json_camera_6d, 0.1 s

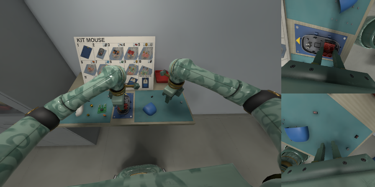R 159 34 534, 0 63 78, 69 -56 46, 22. L -100 64 518, 0 63 78, 2 78 -63, 30. Base. Head -6 51. Camera 487, 0 -63 -77
{"right": {"position": [0.159, 0.034, 0.534], "rotation": [-0.728, -0.535, 0.430, 0.686, -0.563, 0.461], "gripper": 0.022}, "left": {"position": [-0.100, 0.064, 0.518], "rotation": [1.000, -0.013, 0.011, 0.018, 0.777, -0.629], "gripper": 0.030}, "base": [0.000, 0.000, 0.000], "head": [-0.106, 0.885]}

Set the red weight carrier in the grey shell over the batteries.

{"right": {"position": [0.218, 0.028, 0.539], "rotation": [-0.599, -0.621, 0.505, 0.801, -0.465, 0.378], "gripper": 0.022}, "left": {"position": [-0.101, 0.064, 0.519], "rotation": [1.000, -0.014, 0.010, 0.017, 0.776, -0.631], "gripper": 0.028}, "base": [0.000, 0.000, 0.000], "head": [-0.107, 0.884]}
